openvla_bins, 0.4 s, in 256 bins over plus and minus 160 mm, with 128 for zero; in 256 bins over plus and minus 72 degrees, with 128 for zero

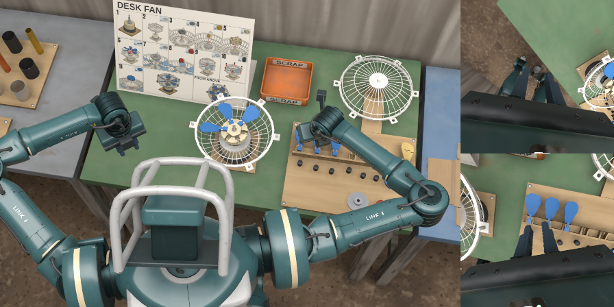R 230 -50 1625, -5 13 99, 97 -22 8, 18. L -264 -15 1510, 3 42 91, 88 -44 17, 29. Base. Camera 1574, -4 -43 -90

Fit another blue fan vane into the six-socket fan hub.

179 151 159 129 144 159 42 128 128 128 128 128 128 68 128 128 128
